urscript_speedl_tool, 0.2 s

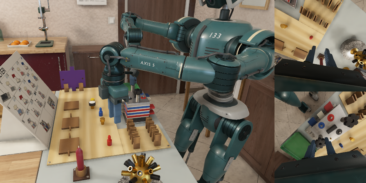R -9 380 956, 0 100 0, -21 0 -98, 31. L -64 374 622, 1 100 0, 49 0 -87, 31. Base. Camera 522, 1 41 91, 100 -2 0

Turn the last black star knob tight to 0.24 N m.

speedl(in_tool([0.001, 0.004, 0.000, 0.00, 0.01, 2.18]), a=5) # right
rq_move(252) # right
speedl(in_tool([0.000, 0.000, 0.000, 0.00, 0.00, 0.00]), a=5) # left
rq_move(183) # left
set_base([0.000, 0.000, 0.00])
